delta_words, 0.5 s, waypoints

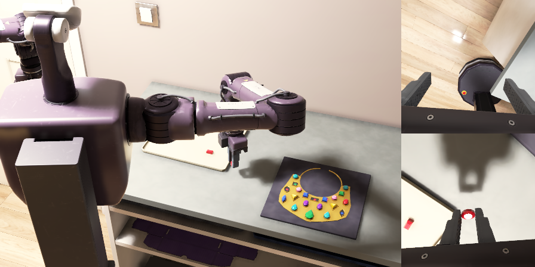R 61 1261 1426, 0 100 0, 34 0 -94, 20. L -542 1120 1566, 0 100 0, 100 0 0, 110. Base. Camera 1320, -2 63 78, 100 3 0

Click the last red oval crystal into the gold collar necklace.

R right 115 down 3 near 60 cw 24 close 20 L right 0 tipaway 0 B500500500
